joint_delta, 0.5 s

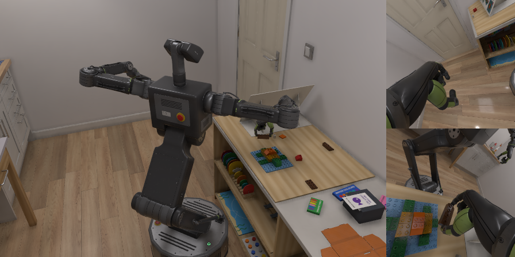R joints 60 95 -75 114 124 -78 -100, 261 -367 127, 2 0 -100, -35 94 0, 39, tips 15 9 124, 15 82 125, 6 45 62, -10 42 56, -22 41 51. L joints 62 125 -67 129 116 -45 -24, 278 423 232, 1 1 -100, -92 39 -1, 18, tips 17 -24 106, 17 -70 108, 7 -44 74, -10 -40 66, -21 -39 59. Torso joints 390. Base. Camera -1232 -800 1118, 73 43 -52, 48 -87 -5

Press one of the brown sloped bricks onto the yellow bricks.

R471434494432423383287485t501520498i502482498m500500500r499500501l500500500 L500500500500500500500501t500500501i500500500m500500500r500500500l500500500 B500500500
